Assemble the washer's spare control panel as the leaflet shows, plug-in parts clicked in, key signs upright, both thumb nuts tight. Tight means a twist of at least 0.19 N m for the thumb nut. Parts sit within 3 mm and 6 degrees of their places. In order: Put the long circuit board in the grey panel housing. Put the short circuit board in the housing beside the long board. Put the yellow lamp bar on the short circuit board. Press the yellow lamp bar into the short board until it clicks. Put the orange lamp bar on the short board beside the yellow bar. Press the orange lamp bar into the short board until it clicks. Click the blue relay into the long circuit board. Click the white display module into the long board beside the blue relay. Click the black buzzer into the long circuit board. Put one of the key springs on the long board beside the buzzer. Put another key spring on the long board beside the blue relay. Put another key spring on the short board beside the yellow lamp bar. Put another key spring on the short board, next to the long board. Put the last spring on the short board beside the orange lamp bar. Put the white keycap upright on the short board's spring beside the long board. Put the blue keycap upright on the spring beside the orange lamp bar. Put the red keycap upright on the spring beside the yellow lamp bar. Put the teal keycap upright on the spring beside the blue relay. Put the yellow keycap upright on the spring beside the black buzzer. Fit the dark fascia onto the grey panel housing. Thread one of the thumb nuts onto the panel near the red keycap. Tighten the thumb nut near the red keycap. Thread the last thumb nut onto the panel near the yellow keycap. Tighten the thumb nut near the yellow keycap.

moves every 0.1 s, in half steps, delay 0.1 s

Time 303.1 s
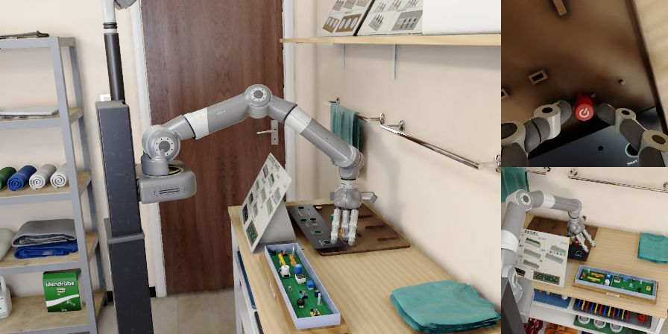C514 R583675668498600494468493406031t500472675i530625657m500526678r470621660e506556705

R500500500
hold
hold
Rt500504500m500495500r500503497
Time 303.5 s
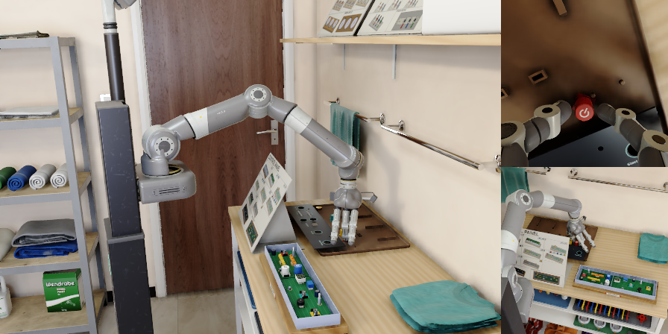C514 R583675668498600494468493406031t500472675i530625657m500526678r470621660e506556705

hold
Rt500504500m500495500
Rt500499500m500495500r500504496
Rm500495500
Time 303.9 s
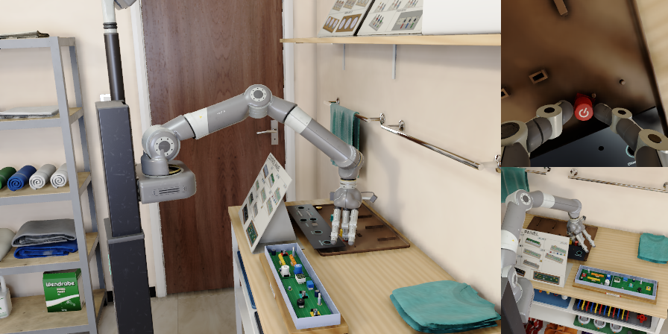C514 R583675668498600494468494406024t500474676i530625657m500521678r470620661e506556705

Rm500495500
Rm500495500
Rt500504499i500498501m500495498r500504496
Rt500509497i500494506m500490495r500501499
Rt500513496i500493506m500485493r500497503
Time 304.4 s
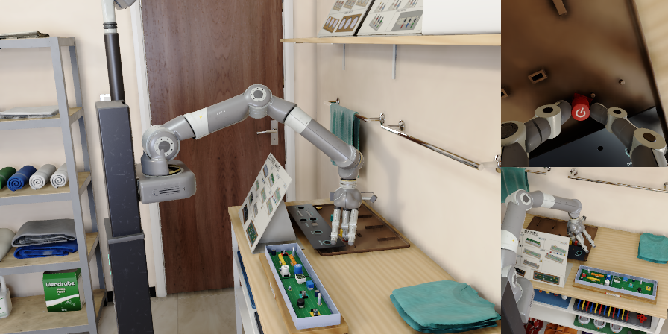C514 R583675668498600494468493406020t500472676i530623658m500516678r470619662e506556705

Ri500492506r500494505
Ri500492506r500493505
Ri500492506r500493505
Ri500492505
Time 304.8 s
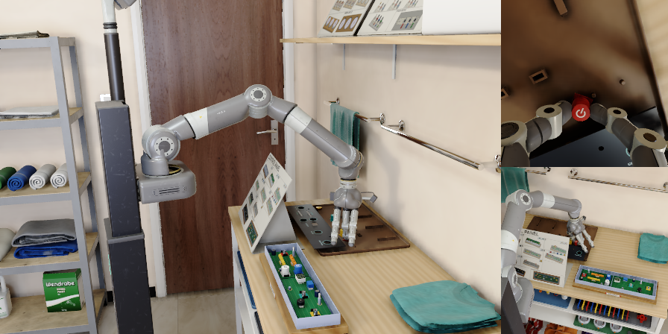C514 R583675668498600494468494406018t500474675i530614665m500515677r470612667e506556705

Ri500492505r500495503
Ri500492505
Ri500492505r500496503
R501486498i500492504r500495502
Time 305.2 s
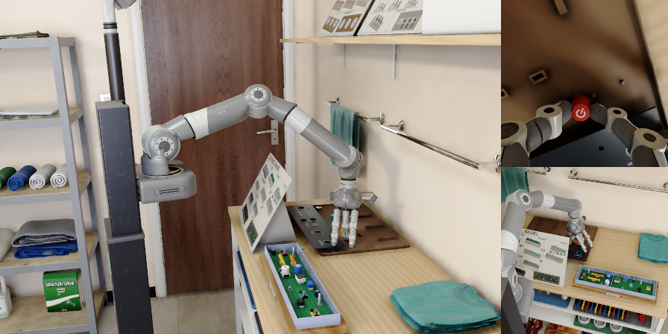C514 R583675668498600494468494406018t500474675i530604672m500515677r470606671e506556705

R499470497i500494503r500497501
R492450490500496500500
R480438476500490500500i500496502r500496502
R458450448502478501500i500497501r500494503
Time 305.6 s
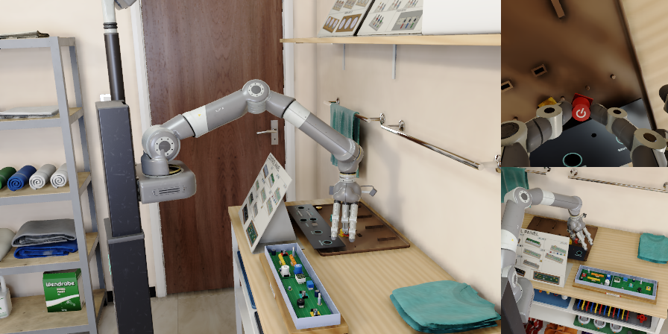C514 R582667666498600494470494405018t500474675i530597675m500515677r470603673e504552705

R435470420502470501500e478438466
R426482407502466501500
R425484409499464502500r500497501
R419484413499464502500
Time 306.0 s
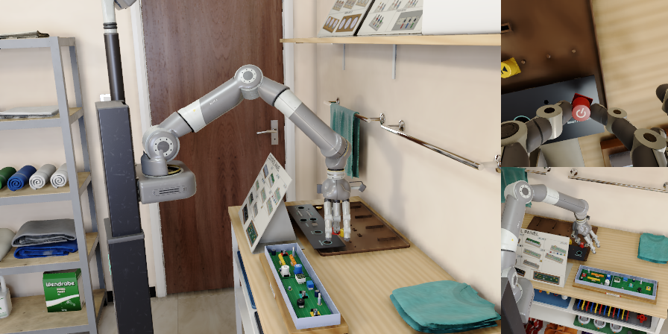C514 R568661648500600494493494400018t500474675i530594676m500515677r470597675e499538698

R415486417501464503500
R405488428502464501500
R399490443500462500500
R398494464499466502500
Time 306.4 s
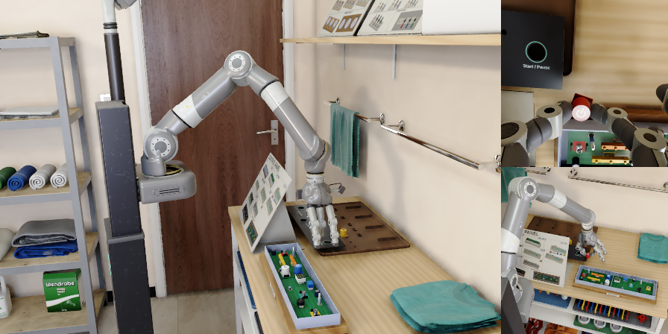C514 R551658633501600495518495402018t500474675i530594676m500515677r470595676e492525684

R402498484499470502500
R418504491499476502500
R434506494501482503500
R458512496501488503500
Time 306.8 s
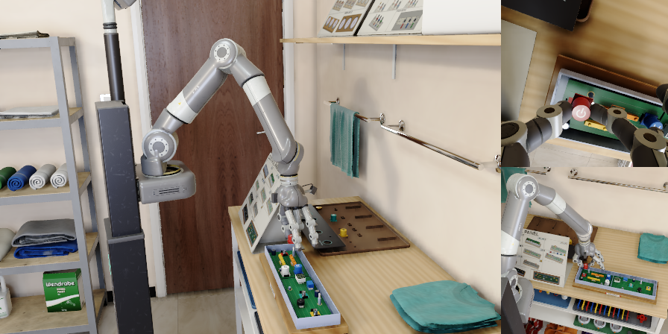C514 R529658627503600495541494409018t500474675i530594676m500515677r470595676e482514677

R479518497499494502500
R493516501
R499510502
R500506500
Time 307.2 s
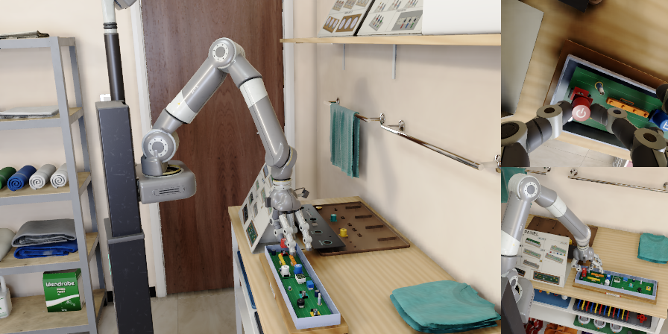C514 R523661627502600495547495412018t500474675i530594676m500515677r470595676e481513674

hold
R500502500
hold
hold
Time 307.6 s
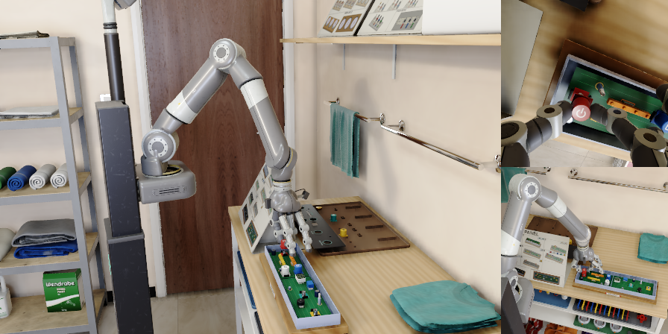C514 R523662627502600495546495412018t500474675i530594676m500515677r470595676e482514674

hold
Rt500512496i500508496r500508496
hold
Ri500508496r500508496
Ri500507496r500507496
Ri500507496r500507496
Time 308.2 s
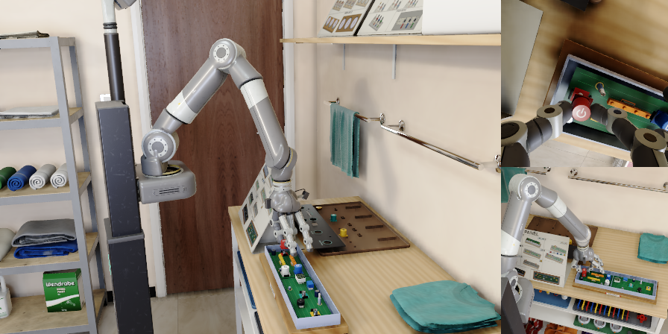C514 R523662627502600495546495412018t500474675i530602673m500515677r470602673e482514674

Ri500507496r500507495
Ri500507495r500507495
Ri500507495r500507495
hold
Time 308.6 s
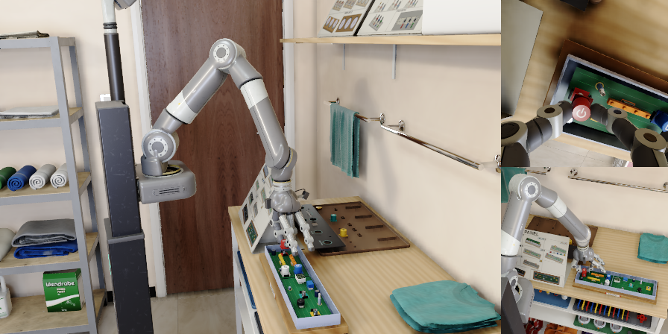C514 R523662627502600495546495412018t500474675i530610668m500515677r470610667e482514674

hold
R499502502496500500500
R499506502492502499500
R499514506486502498500
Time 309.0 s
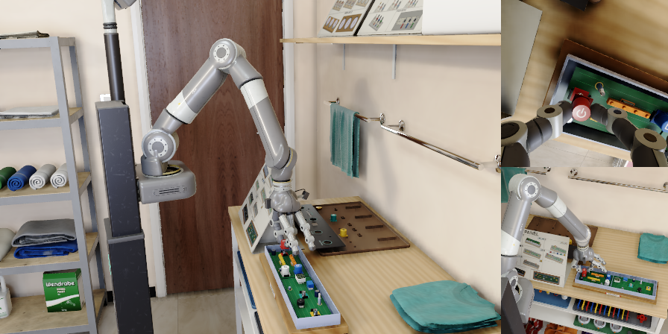C514 R523662627502600494546494412018t500474675i530615664m500515677r470615664e482514675

R499518506484502497500
R500516504488502497500
R497514501496500500500
R498508499
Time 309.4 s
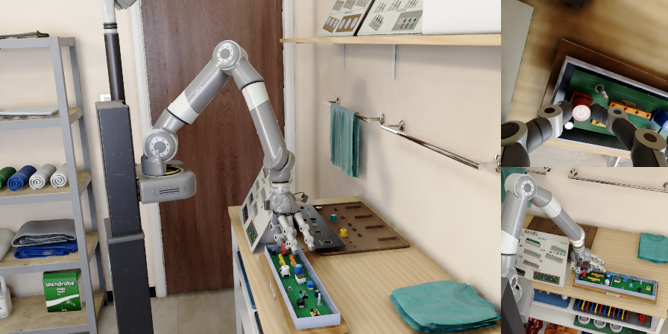C514 R523665628504599484545484412018t500474675i530615664m500516677r470615664e484516681

R501502503504500502500
R499502502510500502500
R500504496514500502500
R501504494515500500500
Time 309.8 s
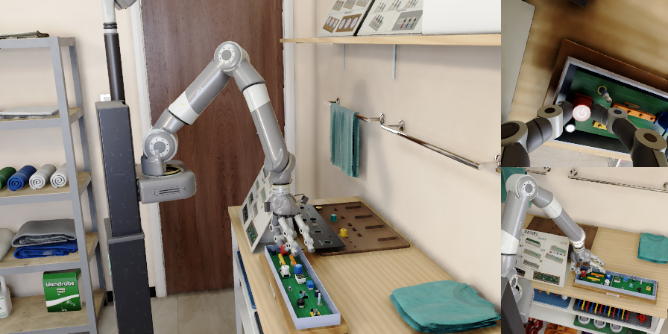C514 R523667628502599487545488412018t500475675i530615664m500516677r470615664e485516679

R502502496511500501500
R501502498
hold
hold
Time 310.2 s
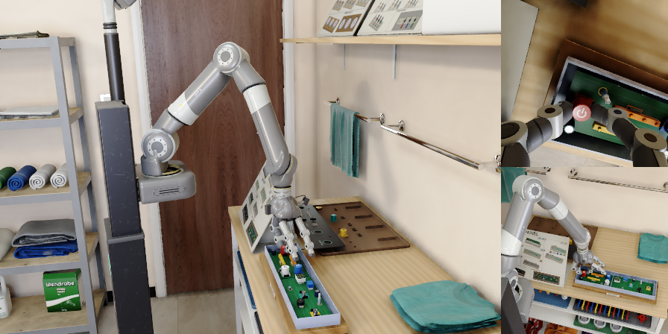C514 R523667628501600495545495411018t500475675i530615664m500516677r470615664e485517672

hold
hold
Rt500506498i500503498m500492497r500503498
Rt500499500i500501500m500499500r500501500
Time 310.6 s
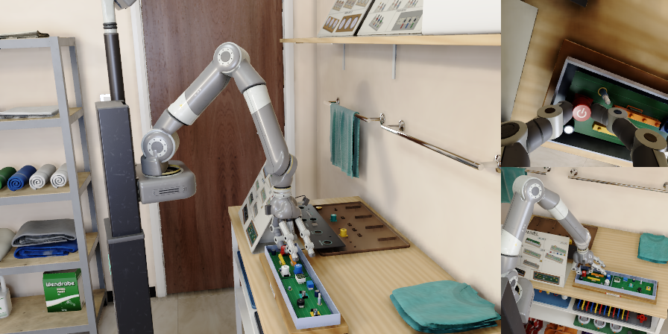C514 R523668627502600495545495411018t500475675i530615664m500516677r470615664e485517672

Rt500498500i500499500m500501500r500499500
Rt500498500i500498501m500502500r500498501
hold
Rt500499500
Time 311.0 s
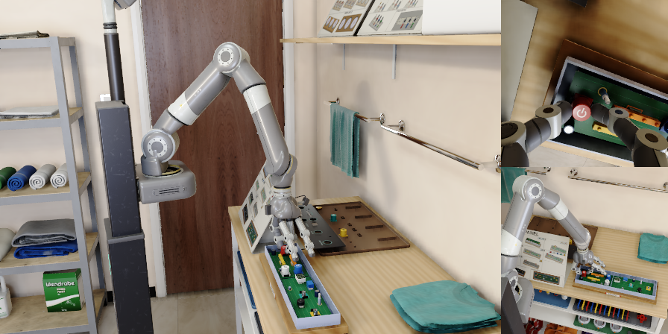C514 R523668627502600495545495411022t500473675i530615664m500518678r470615664e485517672

R500492500
R500478500
R508460501i500502499m500504500r500502499
R523446502t500502500i500506496m500505500r500506496
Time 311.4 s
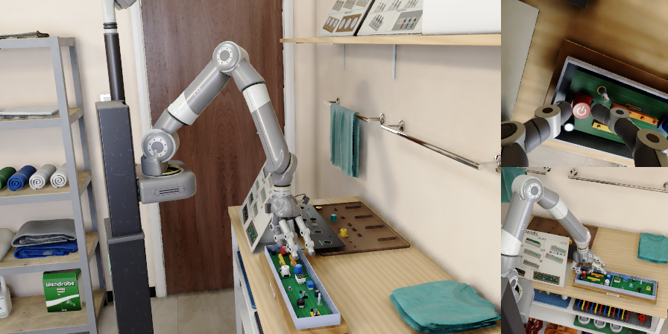C514 R523665627502600495545495411023t500472675i530615664m500519678r470615664e483515673

R556454503i500507495r500506496
R593478507500502500500i500506495r500506495
R607500527i500504497
R600506556i500503498r500503498
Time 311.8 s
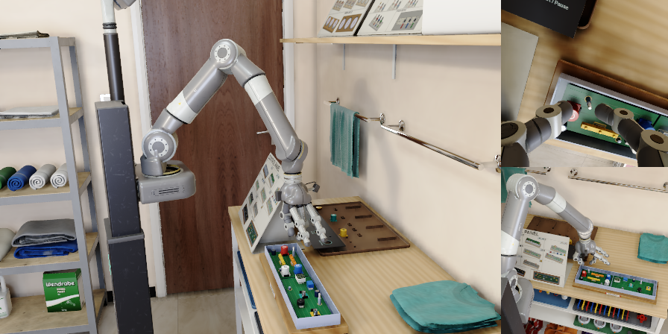C514 R535656628502600495544494411026t500474675i530622659m500523678r470622659e484516677

R581506583
R565506600499502497500
R553508605t500500501
R545508608i500501499
